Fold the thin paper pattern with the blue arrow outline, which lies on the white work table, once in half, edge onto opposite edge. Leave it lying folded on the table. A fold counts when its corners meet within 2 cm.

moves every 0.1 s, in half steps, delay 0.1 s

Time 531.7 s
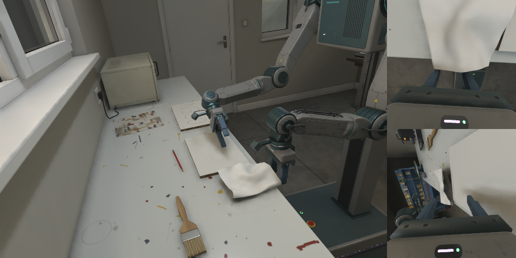C527 R517622462520550416489587549076e590587543 L557640421500600500481500598054e642606443

L469496489
L475496491
L480496493
L486498496
L492496498
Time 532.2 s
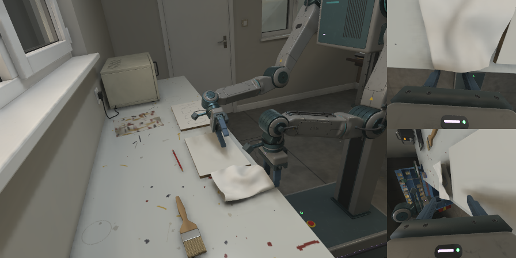C527 R517622462520550416489587549076e590587543 L550640419500600500481500598054e636603442

hold
L504496503
L511498503
hold
hold
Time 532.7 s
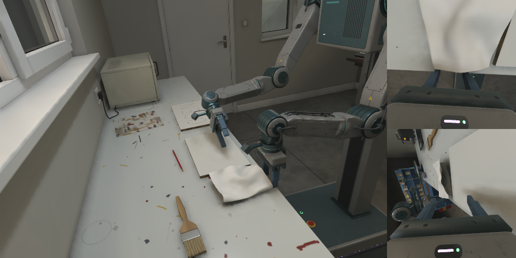C527 R517622462520550416489587549076e590587543 L550640419500600500481500598054e635603441

L504496503
hold
hold
hold
L505482497503498501460
L507464492508494502460
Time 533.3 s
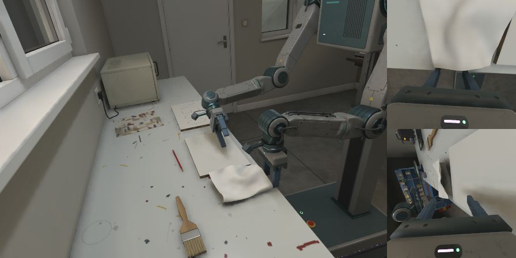C527 R517622462520550416489587549076e590587543 L550640419500600500481500598054e636603442

L507444480514490504460
L504432470519488506460
L495434462523486505477
L484444461525488505500
L476462468521490505500
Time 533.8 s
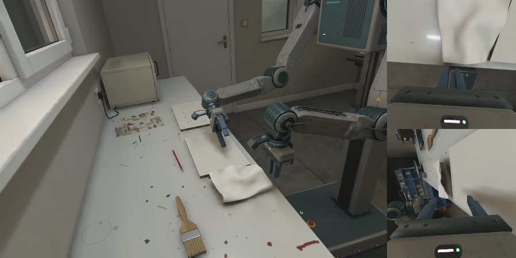C527 R517622462520550416489587549076e590587543 L551629414497599511474489596004e637601432

L472476479516494505500
L478486489
L489492497
hold
hold
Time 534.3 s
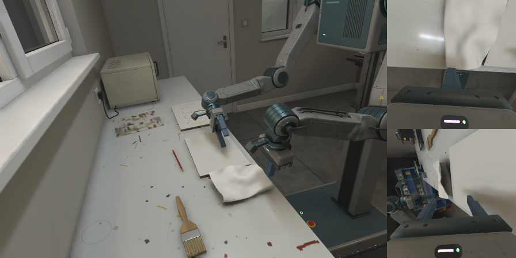C527 R517622462520550416489587549076e590587543 L546626410494598520471480593000e633596425

hold
L500512500500494500500
L500528500500490500500
L500538500500490500500
L502536499
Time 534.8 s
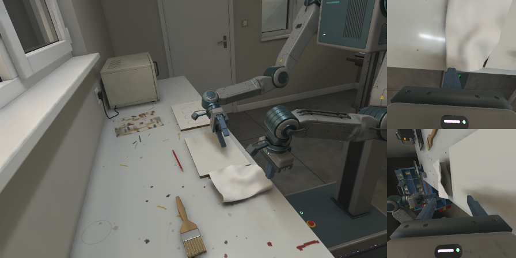C527 R517622462520550416489587549076e590587543 L546629409494598520467479592000e634596425

L504530498
L505524497
L504520495
L504518495
L504514495
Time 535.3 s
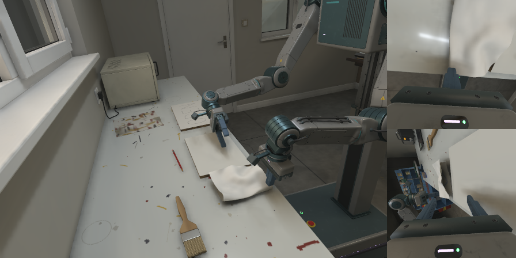C527 R517622462520550416489587549076e590587543 L546635408493598519466479592000e635597425

L503510496
hold
hold
hold
hold
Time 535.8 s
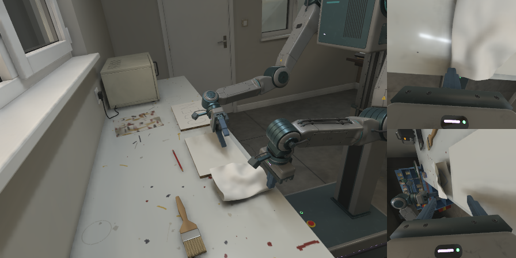C527 R517622462520550416489587549076e590587543 L547636407493598519466479592000e635597425

hold
hold
L502500504
hold
hold
